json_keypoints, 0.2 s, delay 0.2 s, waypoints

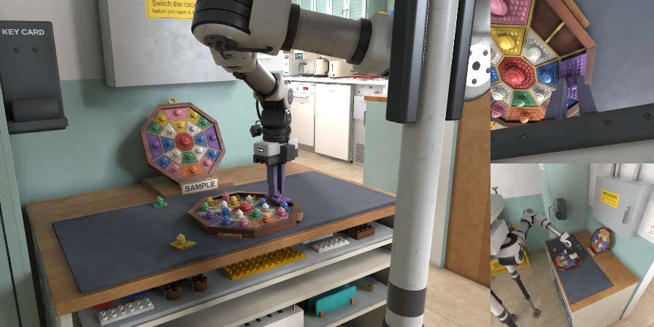R 593 159 57, 1 0 -100, 48 -88 0, 15. Base. Camera -309 513 365, 93 -29 -24, -30 -95 -3
{"arm": {"points": [591.9, 158.6, 177.0, 584.1, 174.5, 57.0, 601.1, 143.5, 57.0]}, "base": [0.0, 0.0, 0.000]}

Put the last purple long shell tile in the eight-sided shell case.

{"arm": {"points": [592.1, 159.1, 170.4, 588.0, 168.2, 50.4, 597.7, 150.3, 50.5]}, "base": [0.2, -0.1, 0.000]}
